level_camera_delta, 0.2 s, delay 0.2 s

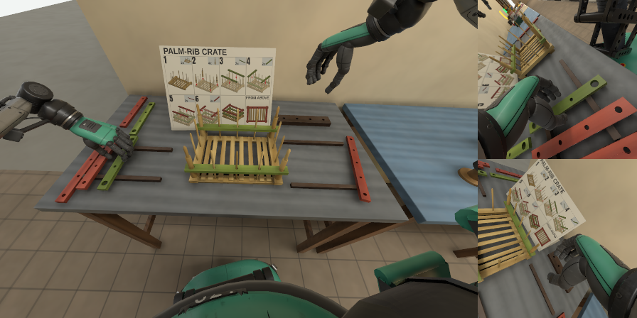R 222 199 419, 0 100 0, -55 0 84, 40, tips 14 19 124, 21 74 125, 4 74 125, -12 75 122, -28 77 109. L -396 424 337, 0 100 0, -100 0 8, 40, tips 15 -19 124, 21 -74 125, 4 -74 125, -13 -74 121, -28 -77 109. Base. Head -14 44. Camera 465, 2 78 62, 100 -3 0

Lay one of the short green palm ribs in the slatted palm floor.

R500500500500500500501t500500500i500500500m500500500r500500500l500500500 L500515500500500500501t500500500i500500500m500500500r500500500l500500500 B500500500
